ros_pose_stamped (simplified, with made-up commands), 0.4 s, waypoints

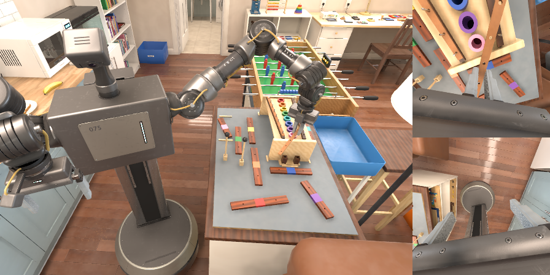R 358 -146 381, 0 0 -100, 0 -100 0, 110. L 171 727 210, 0 0 -100, 85 53 0, 13. Base. Camera 764 92 866, -70 24 -67, 33 95 0
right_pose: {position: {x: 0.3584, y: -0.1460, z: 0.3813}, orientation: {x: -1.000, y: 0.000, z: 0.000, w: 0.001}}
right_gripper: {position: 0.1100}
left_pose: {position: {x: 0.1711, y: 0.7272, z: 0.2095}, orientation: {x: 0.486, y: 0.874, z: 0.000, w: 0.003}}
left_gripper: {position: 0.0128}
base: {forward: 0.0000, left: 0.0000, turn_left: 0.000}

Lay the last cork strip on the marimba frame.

right_pose: {position: {x: 0.3584, y: -0.1458, z: 0.3813}, orientation: {x: -1.000, y: 0.000, z: -0.001, w: 0.001}}
left_pose: {position: {x: 0.0583, y: 0.8271, z: 0.2355}, orientation: {x: 0.309, y: 0.951, z: -0.001, w: 0.000}}
left_gripper: {position: 0.0078}
